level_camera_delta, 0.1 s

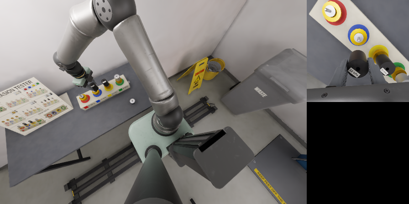R -392 576 342, 0 100 0, 17 0 98, 37. Base. Camera 756, 0 93 37, 100 0 0

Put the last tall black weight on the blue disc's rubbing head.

R476498506500503500491 B500500500
